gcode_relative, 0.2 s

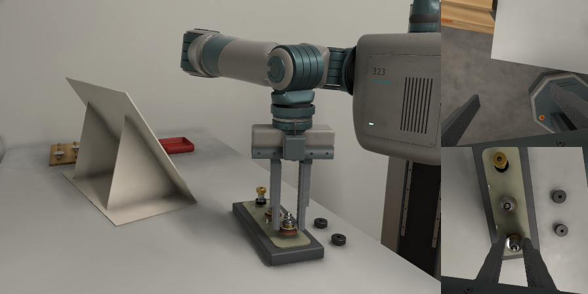R 568 58 56, 0 0 -100, -75 66 -1, 31. L 446 372 197, 0 0 -100, 0 -100 0, 128. Base. Camera 1051 489 361, -60 -76 -26, -79 62 -1

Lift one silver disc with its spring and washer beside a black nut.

T1 G91 G1 X0.1 Y-0.1 Z4.5 A0.0 B0.0 C0.0 S1.3
